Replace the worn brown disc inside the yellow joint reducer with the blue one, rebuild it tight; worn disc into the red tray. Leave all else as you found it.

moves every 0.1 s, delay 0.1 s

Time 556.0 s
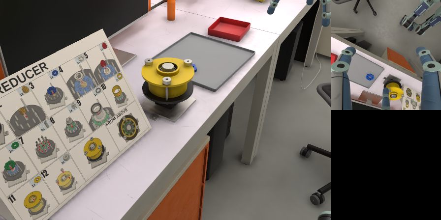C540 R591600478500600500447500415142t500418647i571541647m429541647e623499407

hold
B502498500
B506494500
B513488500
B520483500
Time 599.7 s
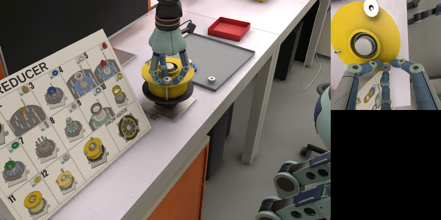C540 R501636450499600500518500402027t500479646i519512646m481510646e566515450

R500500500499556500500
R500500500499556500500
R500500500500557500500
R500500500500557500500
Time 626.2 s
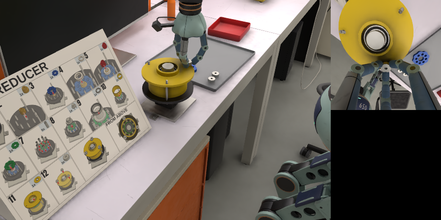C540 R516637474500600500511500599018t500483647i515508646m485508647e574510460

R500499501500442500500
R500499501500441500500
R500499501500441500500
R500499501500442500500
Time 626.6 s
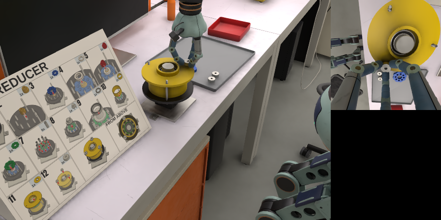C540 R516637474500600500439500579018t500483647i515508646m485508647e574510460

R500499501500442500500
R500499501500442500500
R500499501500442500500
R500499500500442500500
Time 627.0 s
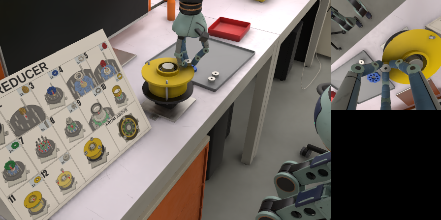C540 R516637474500600500400500504018t500483646i515508646m485508647e574510460

R499499500500442500500
R499499500500441500500
R500499500501441500500t500513494i484493492
R500499500501442500500
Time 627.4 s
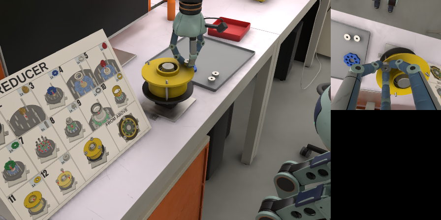C540 R516637474500600499433500426018t500483646i515508646m485508647e574510460

R499499500500442500500
R499499500500442500500
R500499500500441500500
R500499500500441500500
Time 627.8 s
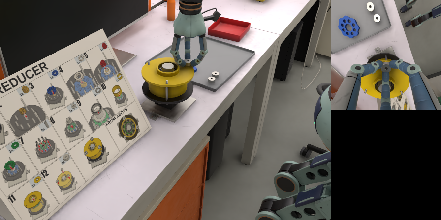C540 R516637474500600500514500401018t500483646i515509646m485508647e574510460

R500499500500444500500
R500499499500454500500
R500499499500468500500
R500499499500483500500
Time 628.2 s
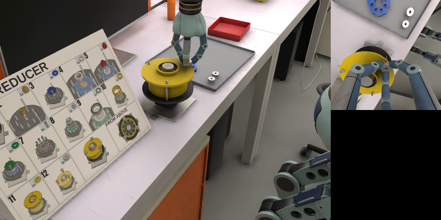C540 R516637474500600500581500441018t500483646i515509646m485508647e574510460

hold
R500499500500499500500i485491491
hold
hold
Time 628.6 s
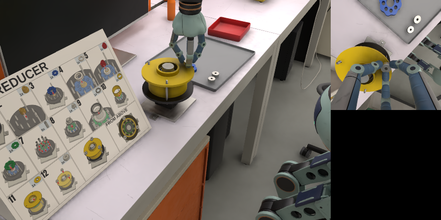C540 R516637474500600500589500454018t500483646i515509646m485508647e574510460

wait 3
R500498499
hold
hold
R500499500500503500500t500510496i489494494m513493493
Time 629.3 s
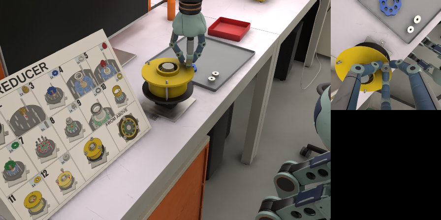C540 R516637474500600500589500454018t500483647i515508646m485508647e574510460

R500499500500508500500t500503499i496498498m504497498
R500498499500518500500t500499500i501501500m499500500
R500499500500528500500t500497500i502502500m497501500
R501499500500541500500t500496500i503502500m496502500
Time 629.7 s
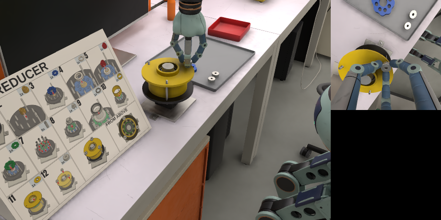C540 R516636474500600500574500433022t500481647i518509647m483510647e574510460

R501499500500551500500
R500500500500556500500t500498500i501501500
R500501500500556500500t500499500
R500500500500556500500
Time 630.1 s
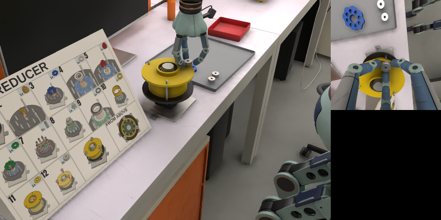C540 R516636474500600500514500401028t500478647i519511647m481511647e574510460

R500500500500556500500
R500500500500556500500
R500500500500556500500i501500500
R500500500500556500500
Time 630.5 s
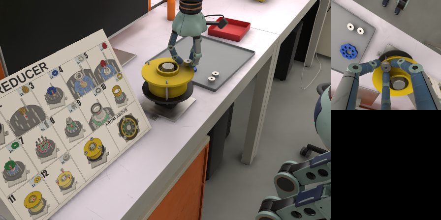C540 R516636474500600500435500424028t500478647i519511647m481511647e574510460

R500500500500557500500
R500500500500557500500
R500500500500556501500
R500500500500556501500
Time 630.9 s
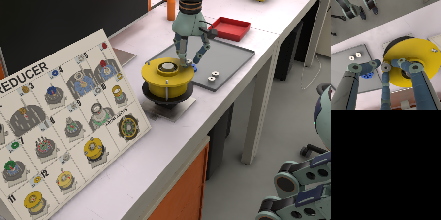C540 R516636474500600500400500497029t500478647i520511647m481511647e574510460

R500500500499557500500
R500500500499557500500
R500500500500556500500
R500500500500556500500
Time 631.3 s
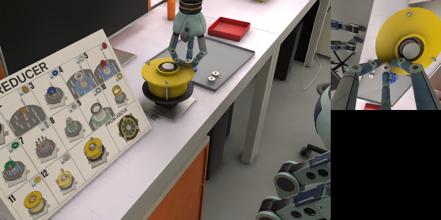C540 R516636474500600500432500573029t500478647i520511647m481511647e574510460

R500500500500556500500
R500500500500556500500
R500500500500557500500
R500500500500556500500
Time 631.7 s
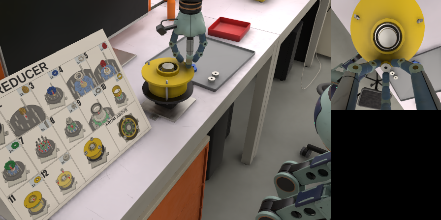C540 R516636474500600500509500600029t500478647i520511647m481511647e574510460

R500500500500554500500
R500500500500544500500
R500500500500532500500
R500500500500518500500
